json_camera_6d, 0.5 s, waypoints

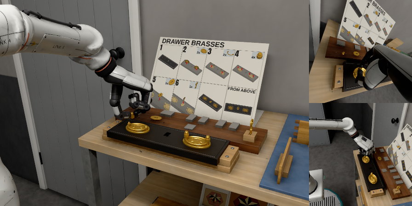R -67 49 971, 5 93 37, 87 -22 45, 0, tips 24 51 154, 26 81 156, 9 63 92, -15 60 82, -31 59 74. Base. Camera 471, -3 -93 -37
{"arm": {"position": [-0.067, 0.049, 0.971], "rotation": [-0.498, -0.303, 0.812, 0.866, -0.224, 0.448], "gripper": 0.000, "thumb": [0.024, 0.051, 0.154], "index": [0.026, 0.081, 0.156], "middle": [0.009, 0.063, 0.092], "ring": [-0.015, 0.060, 0.082], "little": [-0.031, 0.059, 0.074]}, "base": [0.000, 0.000, 0.000]}

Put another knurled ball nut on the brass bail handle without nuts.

{"arm": {"position": [-0.079, 0.058, 0.970], "rotation": [-0.504, -0.306, 0.808, 0.863, -0.213, 0.458], "gripper": 0.000, "thumb": [0.024, 0.053, 0.153], "index": [0.027, 0.078, 0.155], "middle": [0.009, 0.063, 0.092], "ring": [-0.015, 0.060, 0.082], "little": [-0.030, 0.058, 0.075]}, "base": [0.000, 0.000, 0.001]}
